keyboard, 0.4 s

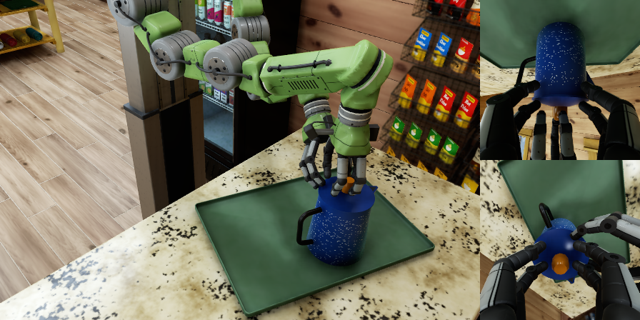R 220 532 664, 0 100 0, -7 0 100, 41, tips 19 -29 146, 18 28 146, -18 28 147, -18 -28 146. L 224 565 715, 21 66 -72, 96 -1 28, 63, tips 18 40 146, 18 -39 146, -18 -40 147, -18 40 147. Base. Camera 730, 1 59 81, 100 -2 0

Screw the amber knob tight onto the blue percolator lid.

R> d4 f2 s10 q36 x15 thumb 0 8 0 index 0 -6 0 middle 0 -6 0 ring 0 6 0
